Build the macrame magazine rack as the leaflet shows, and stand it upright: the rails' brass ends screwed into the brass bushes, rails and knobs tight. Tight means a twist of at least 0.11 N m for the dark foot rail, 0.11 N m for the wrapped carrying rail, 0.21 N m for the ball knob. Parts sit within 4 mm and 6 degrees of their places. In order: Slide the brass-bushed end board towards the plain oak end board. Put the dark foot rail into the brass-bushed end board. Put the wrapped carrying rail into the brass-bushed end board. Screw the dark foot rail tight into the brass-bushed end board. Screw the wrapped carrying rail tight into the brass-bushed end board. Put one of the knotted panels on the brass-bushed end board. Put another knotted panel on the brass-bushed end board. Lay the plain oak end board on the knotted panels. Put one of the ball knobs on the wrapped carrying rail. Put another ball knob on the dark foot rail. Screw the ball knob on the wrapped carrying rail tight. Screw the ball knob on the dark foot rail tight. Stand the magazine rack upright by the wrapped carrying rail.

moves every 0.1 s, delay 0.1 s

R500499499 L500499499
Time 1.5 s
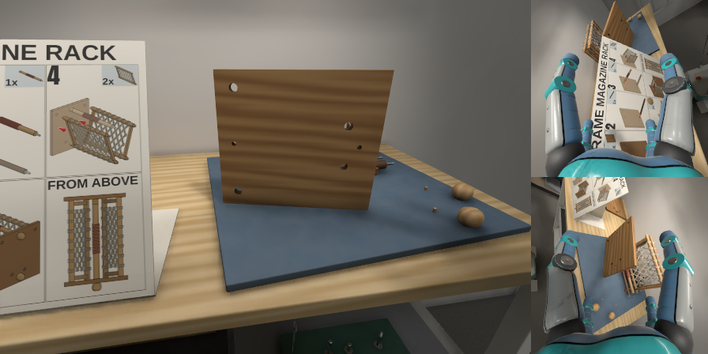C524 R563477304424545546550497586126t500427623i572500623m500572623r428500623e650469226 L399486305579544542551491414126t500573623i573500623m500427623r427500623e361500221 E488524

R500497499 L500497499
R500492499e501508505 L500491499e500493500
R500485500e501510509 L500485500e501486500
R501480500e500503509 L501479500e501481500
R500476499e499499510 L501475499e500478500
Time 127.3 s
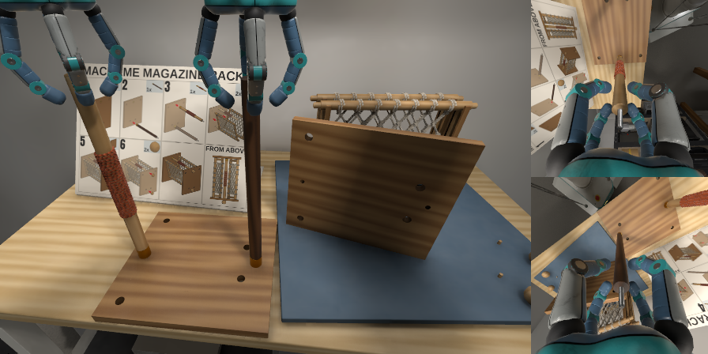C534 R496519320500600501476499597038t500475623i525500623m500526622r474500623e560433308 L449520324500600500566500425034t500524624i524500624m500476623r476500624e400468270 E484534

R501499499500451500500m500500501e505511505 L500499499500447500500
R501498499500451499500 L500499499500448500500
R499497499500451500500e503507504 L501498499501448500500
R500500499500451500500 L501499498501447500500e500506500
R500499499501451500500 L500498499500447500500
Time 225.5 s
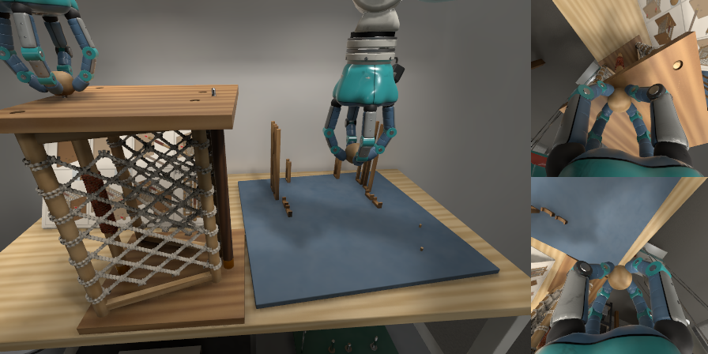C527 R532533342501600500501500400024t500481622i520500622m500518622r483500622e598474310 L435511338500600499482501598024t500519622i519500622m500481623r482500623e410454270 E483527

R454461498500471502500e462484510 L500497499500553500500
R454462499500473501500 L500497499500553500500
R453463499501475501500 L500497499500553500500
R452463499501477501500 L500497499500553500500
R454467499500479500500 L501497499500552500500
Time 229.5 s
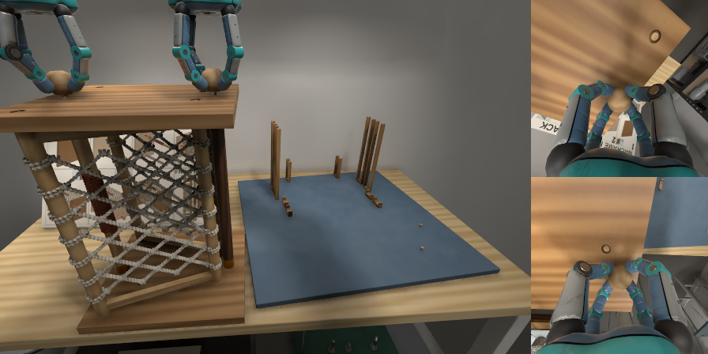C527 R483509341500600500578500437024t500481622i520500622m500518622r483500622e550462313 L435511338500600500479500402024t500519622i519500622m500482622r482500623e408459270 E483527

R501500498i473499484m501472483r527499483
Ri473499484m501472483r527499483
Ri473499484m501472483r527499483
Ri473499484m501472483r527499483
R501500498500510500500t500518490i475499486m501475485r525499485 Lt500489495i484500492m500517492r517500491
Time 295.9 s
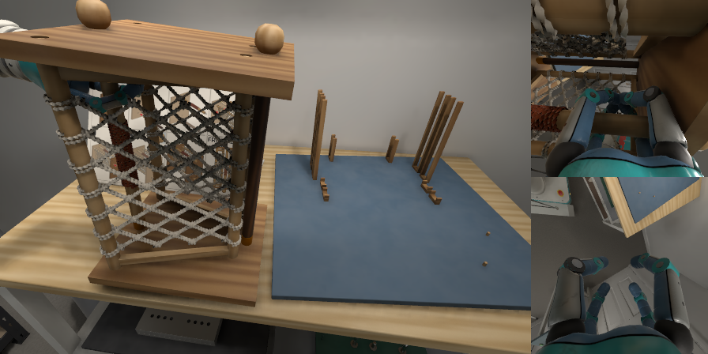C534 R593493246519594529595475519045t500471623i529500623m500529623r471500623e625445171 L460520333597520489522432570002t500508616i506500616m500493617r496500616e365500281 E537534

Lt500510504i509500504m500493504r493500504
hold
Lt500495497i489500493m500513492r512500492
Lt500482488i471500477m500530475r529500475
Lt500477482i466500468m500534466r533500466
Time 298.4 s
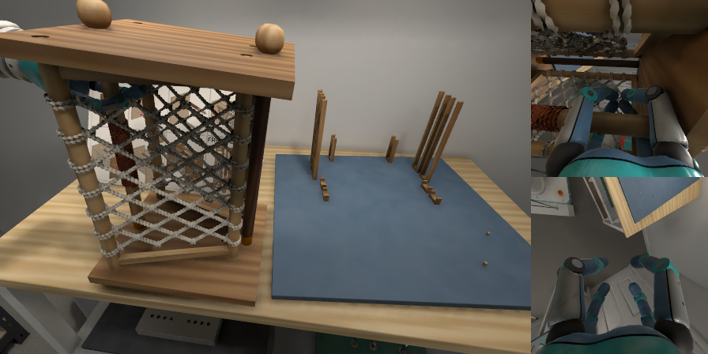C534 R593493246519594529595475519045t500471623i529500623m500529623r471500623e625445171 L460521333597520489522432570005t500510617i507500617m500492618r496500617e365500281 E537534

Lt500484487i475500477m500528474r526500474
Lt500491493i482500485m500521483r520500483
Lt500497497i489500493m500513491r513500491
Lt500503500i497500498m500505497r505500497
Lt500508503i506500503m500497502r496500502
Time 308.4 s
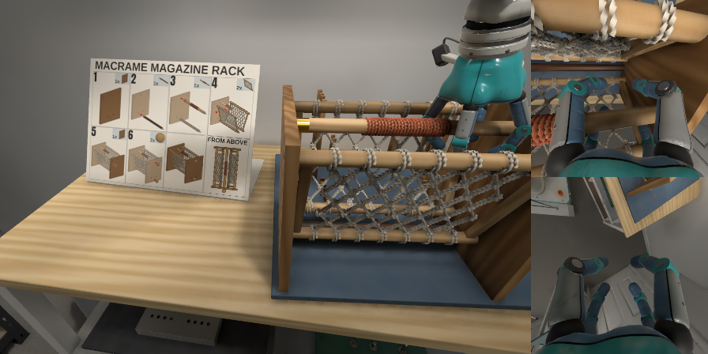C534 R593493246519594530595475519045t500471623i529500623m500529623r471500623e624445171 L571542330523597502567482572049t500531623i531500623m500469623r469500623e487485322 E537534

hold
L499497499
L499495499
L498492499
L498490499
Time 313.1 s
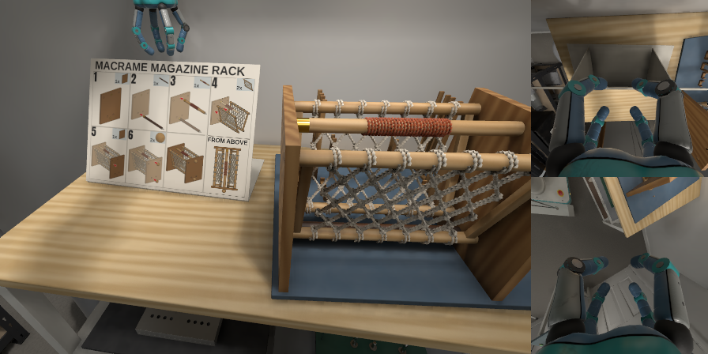C534 R593493246519594530595475519045t500471623i529500623m500529623r471500623e624445171 L445522410500600498582501557049t500532623i531500623m500469623r469500623e430469340 E537534

L502505498500501501500
L504511498
L504516497499501501500
L502517495
L500514495
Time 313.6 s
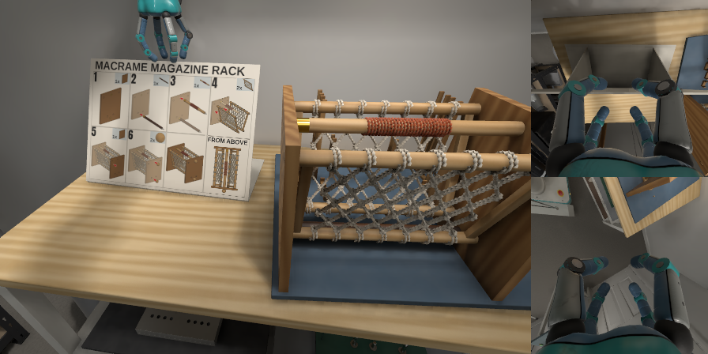C534 R593493246519594530595475519045t500471623i529500623m500529623r471500623e624445171 L446526410499600498583502556049t500532623i531500623m500469623r469500623e430471340 E537534

L498509495
L499504496
hold
hold
hold
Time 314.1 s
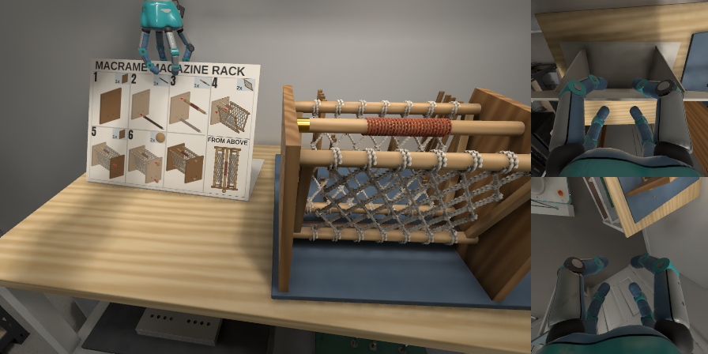C534 R593493246519594530595475519045t500471623i529500623m500529623r471500623e624445171 L446531408499600497583503555049t500532623i531500623m500469623r469500623e426473339 E537534

Lt500496500i496500500m500504500r504500500
Li495500500
Lt500496500i495500500m500504500r504500500
Lt500496500i495500500m500504500r504500500
Lt500496500i495500500m500504500r504500500
Lt500496500i495500500m500504500r504500500
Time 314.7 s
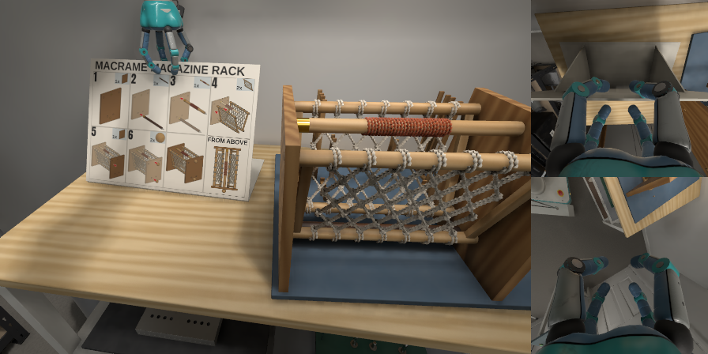C534 R593493246519594530595475519045t500471623i529500623m500529623r471500623e624445171 L446531408499600497583502555040t500527623i526500623m500473623r473500623e426473339 E537534

Lt500496500i495500500m500504500r504500500
Lt500496500i495500500m500504500r504500500
Lt500496500i495500500m500504500r504500500
Lt500496500i495500500m500505500r504500500
Lt500496500i495500500m500505500r505500500
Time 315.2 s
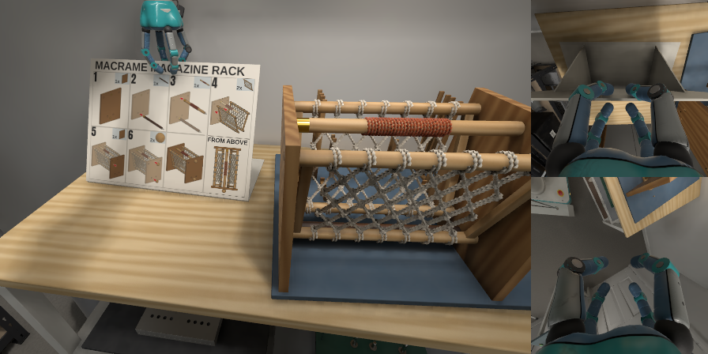C534 R593493246519594530595475519045t500471623i529500623m500529623r471500623e624445171 L446531408499600497583502555028t500520623i519500623m500479623r479500623e426473339 E537534

Lt500496500i494500500m500505500r505500500
Lt500496500i494500500m500505500r505500500
Lt500501500i494500499m500505500r505500500
Li494500499m500505500r505500500
Li499500499m500505500r505500500
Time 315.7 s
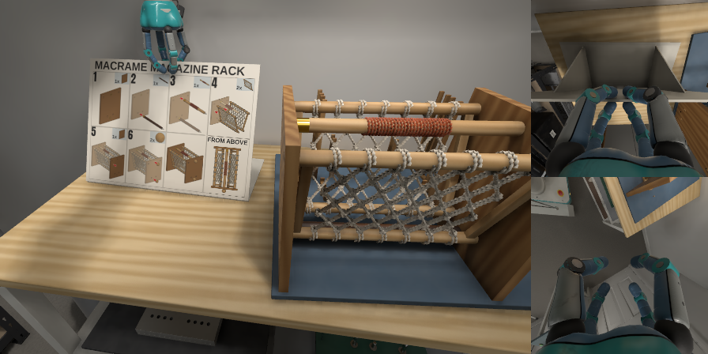C534 R593493246519594530595475519045t500471623i529500623m500529623r471500623e624445171 L446531408499600497583502555017t500516623i512500624m500486623r485500623e426473339 E537534

Lm500505500r505500500
Lm500500499r505500500
Lt500499500i497500499m500502499r502500499
Lt500491496i485500492m500513492r513500492
Lt500484492i474500484m500523485r523500484
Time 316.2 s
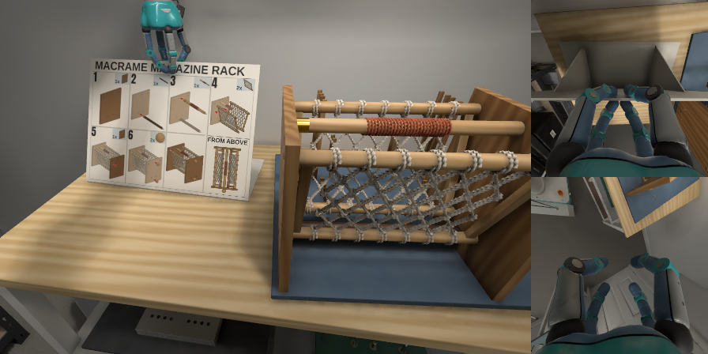C534 R593493246519594530595475519045t500471623i529500623m500529623r471500623e624445171 L446531408499600497583502555014t500517623i513500624m500490623r490500624e426473339 E537534

Lr522500485
Lt500487493
Lt500488493i476500484
hold
hold
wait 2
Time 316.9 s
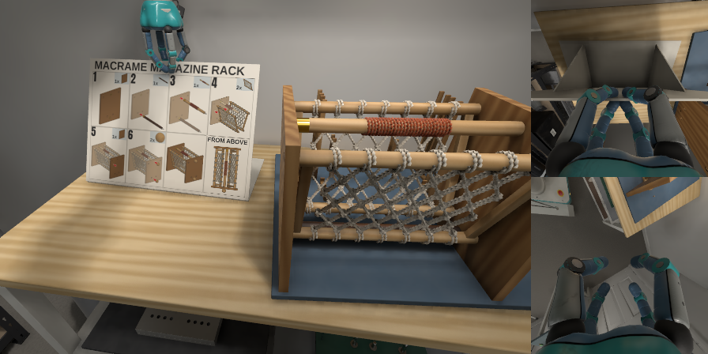C534 R593493246519594530595475519045t500471623i529500623m500529623r471500623e624445171 L446531407498600496583503555010t500514622i512500624m500491622r491500623e427473339 E537534

L500499502
hold
hold
hold
L498496495
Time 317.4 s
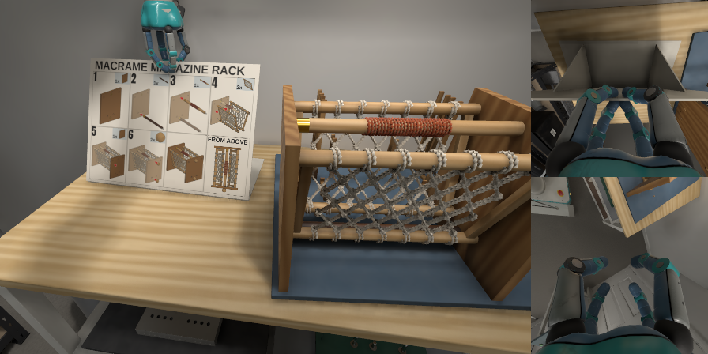C534 R593493246519594530595475519045t500471623i529500623m500529623r471500623e624445171 L446531408498600496583503555010t500514622i512500624m500491622r491500623e428473340 E537534

L497492488501500500500
L495488480500500500500t500489494i475499483r521499486
L495484476
L494480474500500500500t500487493i473499481m500523484r522499485
L494476474499500500500t500486492i471499478m500525481r523499482
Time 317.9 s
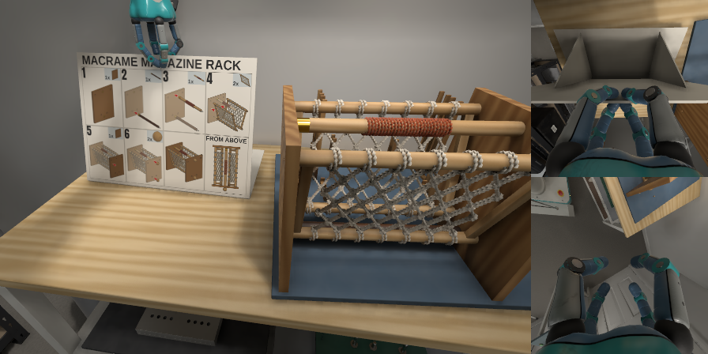C534 R593493246519594529595475519045t500471623i529500623m500529623r471500623e625445171 L445526399498600496583504555006t500513621i511500623m500493622r493500622e415471337 E537534

L494476472t500485491i469499475m500527478r525499480
L495478471t500487492i470499476r526500479
L495484470499500500500t500490493i472499477m500526479r526500478
L496489471i471498477
L497492476i472498478
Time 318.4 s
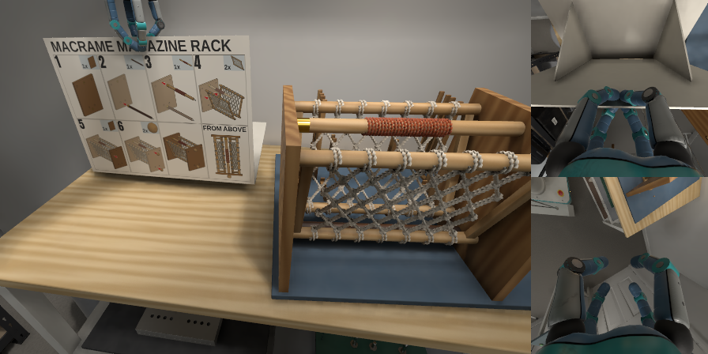C534 R593493246519594529595475519045t500471623i529500623m500529623r471500623e625445172 L442517384497600494583505555003t500510620i509500622m500494621r494500621e400463330 E537534

L498494482t500489493i472498478
L498496490i472498478r526499478
Lt500490494i472498478r526499478
Li472498478r526499478
Li472497478r526499478
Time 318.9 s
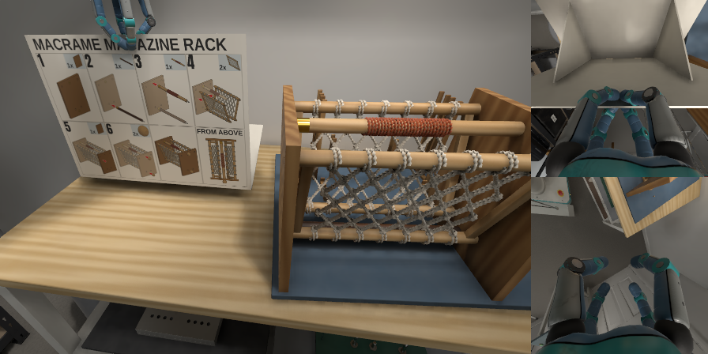C534 R593493246519594530595475519045t500471623i529500623m500529623r471500623e625445171 L441515378498600494583505555003t500510620i509500622m500494621r494500621e394459326 E537534

Li472497478r526499477
Li472497478r526498477
L500497498i472497478m501526478r526498477
L500497498t500490494i472497478m501526478r527498477
Li472497478m501526478r527498477
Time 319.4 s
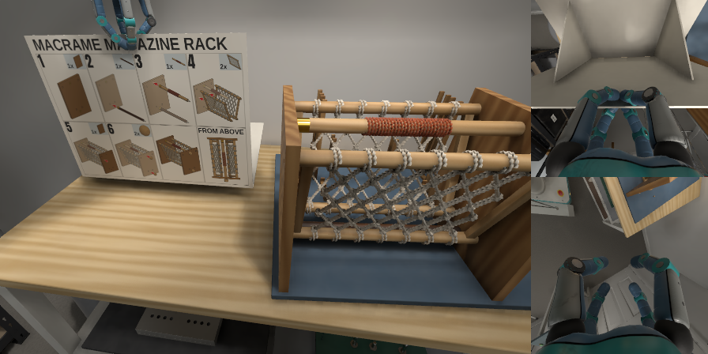C534 R593493246519594530595475519045t500471623i529500623m500529623r471500623e625445171 L441515377498600494583505555003t500510620i509500622m500494621r494500621e394459326 E537534

Li472496478r527498477
Li472496478m501526478r527498476
Li472496478m501527478r527497476
L499498495t500491495i472496478m501527478r527497476
L498498489i472496478m501527478r527497476
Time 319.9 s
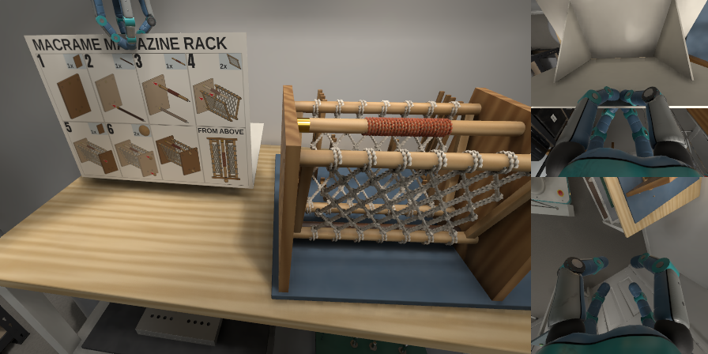C534 R593493246519594529595475519045t500471623i529500623m500529623r471500623e624445171 L441515377498600494583505555003t500510620i509500622m500494621r494500621e394459326 E537534

L497498482i472496478m501527478r527497476
L496498477i472496478m501527478r527497476
L496498473i472496478m501527478r527497475
L496498469i472496478m501527478r527497475
L495498466i472495478m501527478r527497475
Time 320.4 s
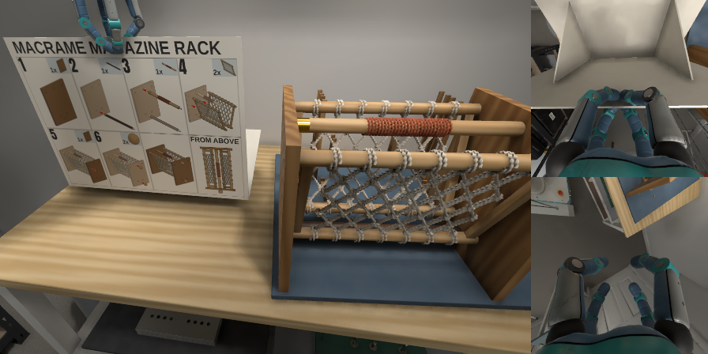C534 R593493246519594529595475519045t500471623i529500623m500529623r471500623e624445171 L439515366498600494583505555003t500510620i509500622m500494621r494500621e388455320 E537534

L494498464500499501500t500492495i472495478m501527478r527497475
L494499463i472495478m501527478r528497475
L495499462t500492496i472495478m501527478r528497475
L495499462i472495478m501527478r528497474
L494499463500500500500i472495478m501527478r528497474
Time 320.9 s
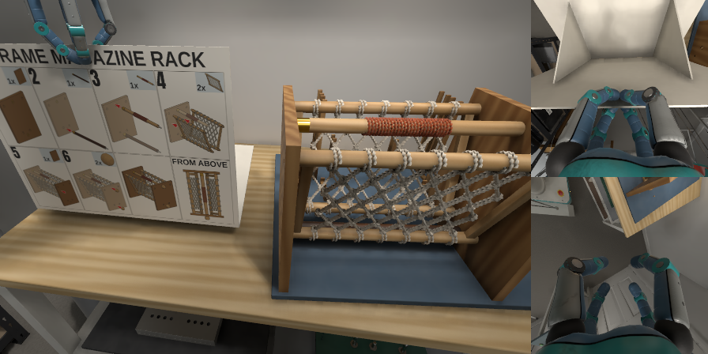C534 R593493246519594529595475519045t500471623i529500623m500529623r471500623e625445171 L436515346497600494583506556003t500510620i509500622m500494621r494500621e381445309 E537534

L494498463i472495478m501527477r528497474
L495498464500500501500i472495478m501527478r528497474
L495500466i472495479m501527478r528496474
L495501470t500493496i472495479m501527478r528496474
L496505477500499500500i472495478m501527477r528496473
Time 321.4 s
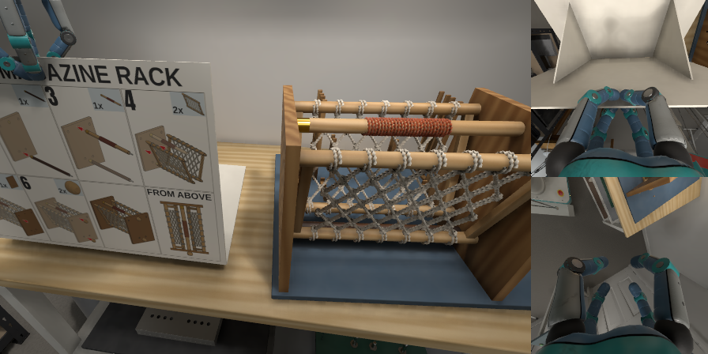C534 R593493246519594529595475519045t500471623i529500623m500529623r471500623e624445172 L433516327496600495583507556003t500510620i509500622m500494621r494500621e378435297 E537534

L498511486i472495478m501527477r528496473
L499513493i472495478m501527477r528496473
L500512498i472494478m501527477r528496473
L500507502i472494478m501527477r528496473
L501502507499500500500i472494478m501527477r528496473
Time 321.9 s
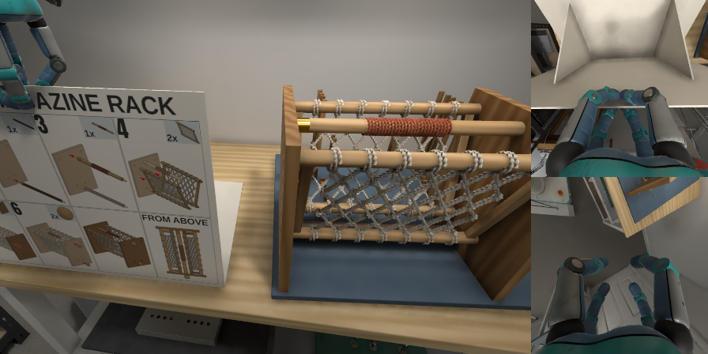C534 R593493246519594530595475519045t500471623i529500623m500529623r471500623e624445171 L433522322496600494582507556003t500510620i509500622m500494621r494500621e378434296 E537534

L501502511i472494478m501527477r528496473
L502503516498501500500t500494496i472494478m502527477r528496473
L502504518497500501500t500494497i472494478m502527477r528496473
L503504520496500501500i472494478m502527477r528496473
L503505522497500500500i472494478m502527477r528496473
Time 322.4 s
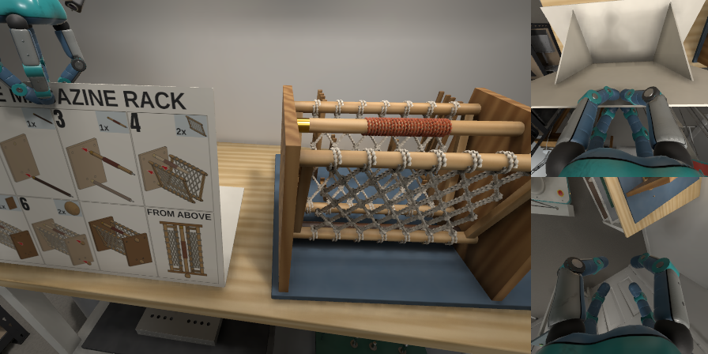C534 R593493246519594530595475519045t500471623i529500623m500529623r471500623e624445172 L434523330495599490582510556004t500511620i509500622m500494621r494500621e379438301 E537534

L503506524497500500500i472494478m502527477r528496473
L503507524497500500500i472494478m502527477r528496473
L504508524497501500500i472494478m502527477r528496473
L503508523497501501500i472494477m502527477r528496473
L503508520497500501500i471494477m502527477r528496473
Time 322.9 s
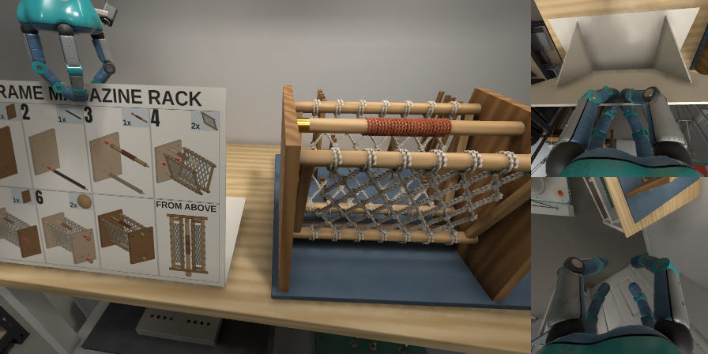C534 R593493246519594530595475519045t500471623i529500623m500529623r471500623e625445171 L435527342494598483582514555005t500512621i510500623m500494621r494500621e382448311 E537534

L503507517498500500500i471494477m502527477r528496473
L502506515499500500500i471494477m502527477r528496473
L502505512499500500500i471494477m502527477r528496473
L502504509t501492496i471494477m502527478r528496474
L501502506t501492496i471494477m502527478r528496474
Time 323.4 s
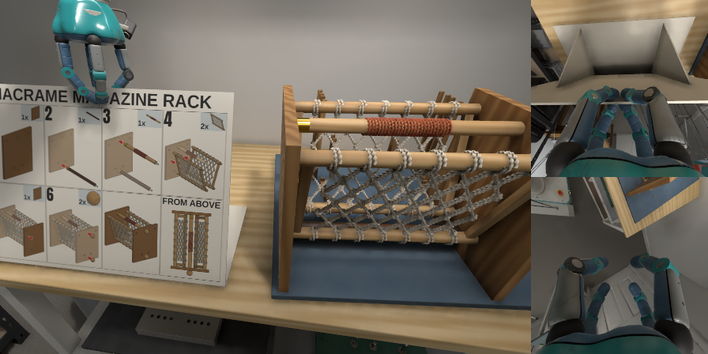C534 R593493246519594530595475519045t500471623i529500623m500529623r471500623e625445171 L437531351493597477582518554005t500512622i510500623m500494621r494500621e386457318 E537534

Lt501492496i471494477m502527478r528496474
Li471494477m502527478r528496474
Li470494477m502527478r528496474
Li470494477m503527478r528496474
L500498500500500500500t501492496i470494477m503527478r528495474
Lt501492496i470494477m503527478r528495474
Lt501492495i470494476m503527478r528495473
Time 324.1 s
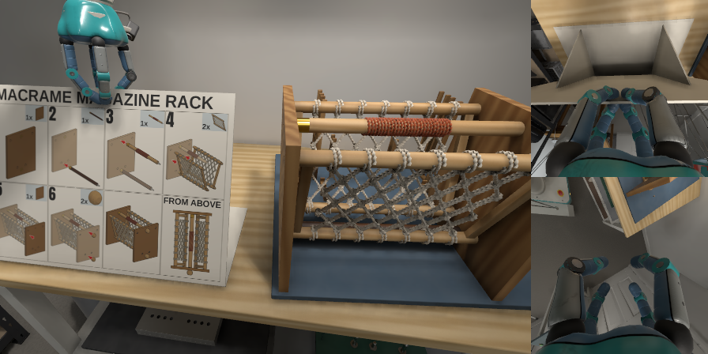C534 R593493246519594530595475519045t500471623i529500623m500529623r471500623e624445172 L437531352493597476582519554005t500512622i510500623m500494621r494500621e386458319 E537534

Li470494476m503527478r528495473
L500498499500500500500t501492496i470494476m503527478r528495474
Lt501492496i470494476m503527478r528495473
Lt501492496i470494476m503526478r528495473
Lr527500473
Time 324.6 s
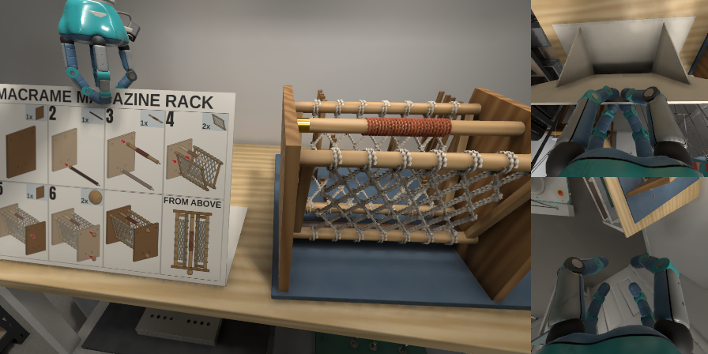C534 R593493246519594530595475519045t500471623i529500623m500529623r471500623e624445171 L437531351493597475582520554005t500512622i510500623m500494621r494500621e387459320 E537534

hold
L499500500502500500500t500496498i483500490m500514491r515500489
L499501500503500500500t500501500i499500500m500499500r499500500
Lt500502500i501500500m500497500r497500500
Lt500503500i502500500m500496500r496500500
Lt500503500i503500499m500495500r496500500
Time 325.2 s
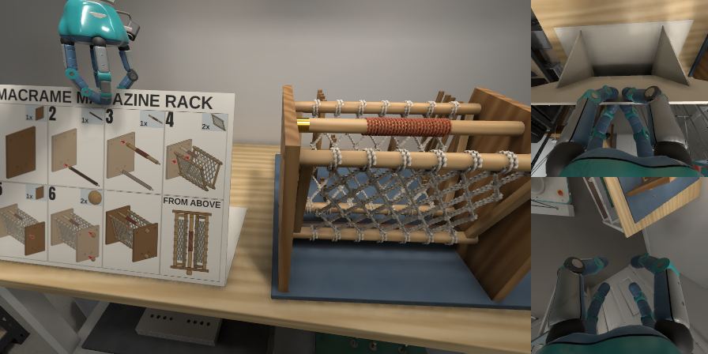C534 R593493246519594530595475519045t500471623i529500623m500529623r471500623e624445171 L437531352493597477582518554009t500514622i512500624m500491621r492500621e386458319 E537534

Lt500508500i511500499m500488501r489500501
Lt500516501i521500499m500480502r480500502
Lt500513501r482500502
Li511500500m500488501r487500501
Li503500500
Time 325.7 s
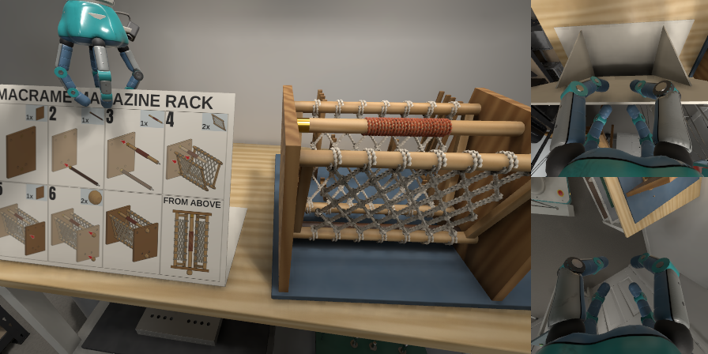C534 R593493246519594530595475519045t500471623i529500623m500529623r471500623e624445172 L437531352493597478582518554043t500529623i530500623m500473623r473500623e386458319 E537534

Lm500498500
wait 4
L500498500
hold
L500498501
L499494501
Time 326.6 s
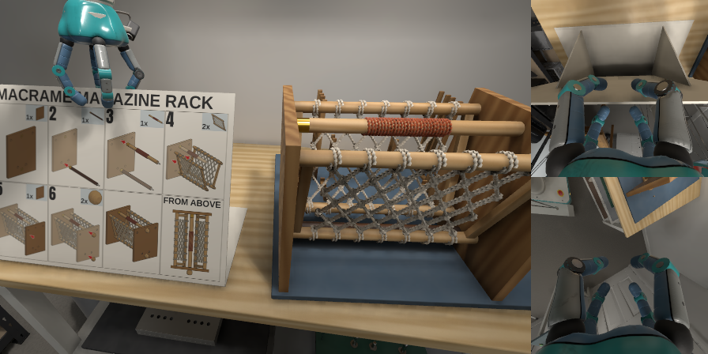C534 R593493246519594530595475519045t500471623i529500623m500529623r471500623e624445172 L437531352493597478582518554048t500530623i531500623m500469623r469500623e386458319 E537534

L500487501
L499479501502501500500
L498474501504501499500
L497474499507500499500
L495478497512500498500
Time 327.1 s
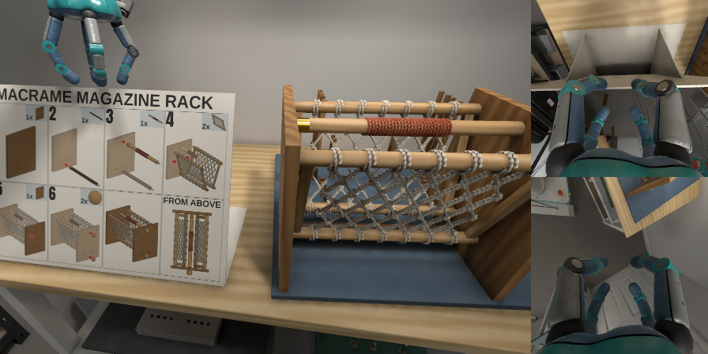C534 R593493246519594530595475519045t500471623i529500623m500529623r471500623e624445171 L436522353494598482582515554048t500530623i531500623m500469623r469500623e385455317 E537534

L493481495515500497500
L492482494517501498500
L492483494517501498500
L493483494516501497500
L494485495515500497500
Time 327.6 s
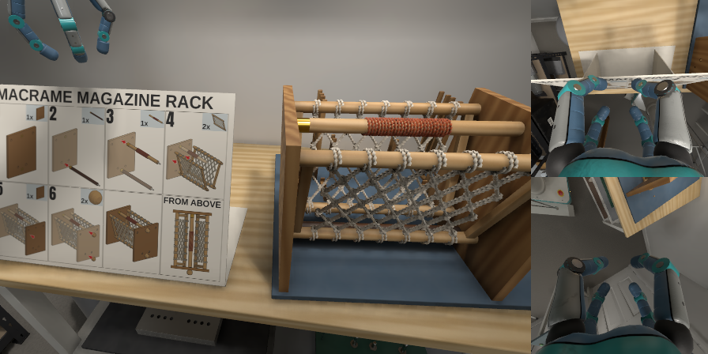C534 R593493246519594529595475519045t500471623i529500623m500529623r471500623e625445172 L433512351498599511583495555048t500530623i531500623m500469623r469500623e379440304 E537534

L494487496513500498500
L495489496510500499500
L497491497507500499500
L498494498505501499500
hold
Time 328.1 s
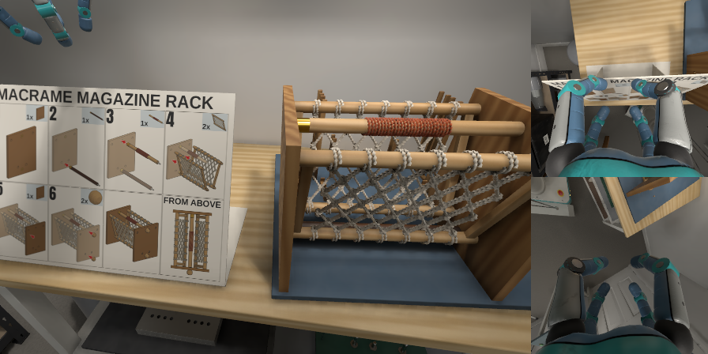C534 R593493246519594530595475519045t500471623i529500623m500529623r471500623e624445172 L431507350501595531583482553048t500530623i531500623m500469623r469500623e377430291 E537534

hold
hold
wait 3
L499499501
hold
hold
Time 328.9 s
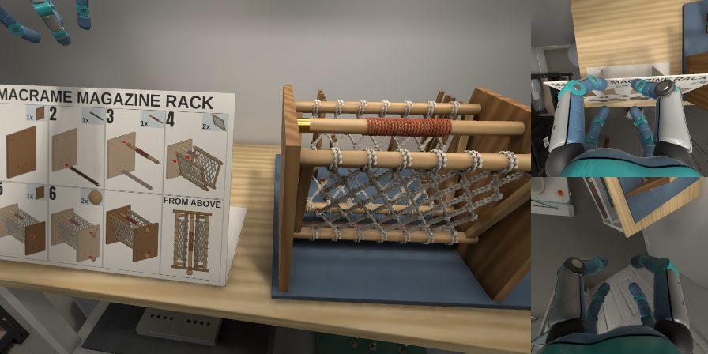C534 R593493246519594530595475519045t500471623i529500623m500529623r471500623e625445172 L431507350502595532583481552048t500530623i531500623m500469623r469500623e377429289 E537534

L500499499
hold
hold
hold
hold
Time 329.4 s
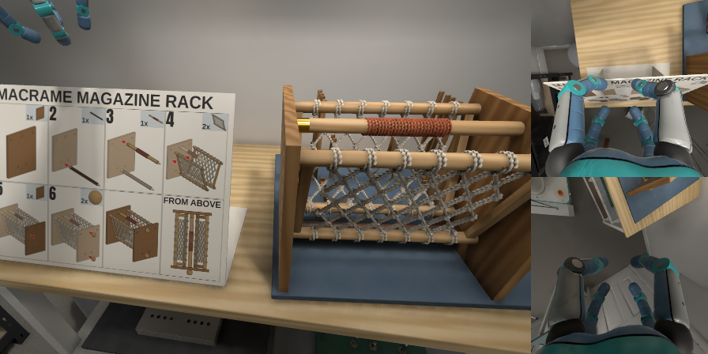C534 R593493246519594530595475519045t500471623i529500623m500529623r471500623e625445172 L431507350502595532583481552048t500530623i531500623m500469623r469500623e377430290 E537534

hold
hold
hold
hold
hold
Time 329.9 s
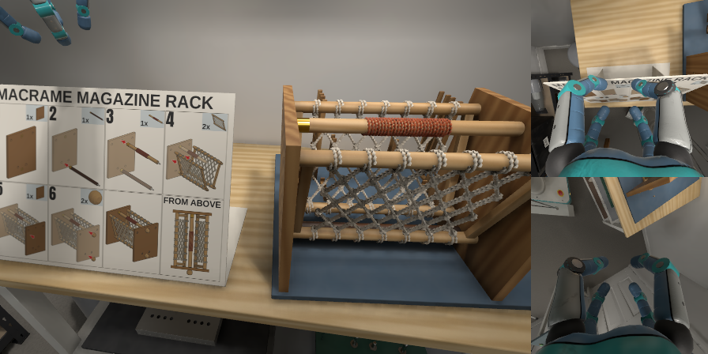C534 R593493246519594530595475519045t500471623i529500623m500529623r471500623e624445172 L431507350502595532583481552048t500530623i531500623m500469623r469500623e377430289 E537534

done
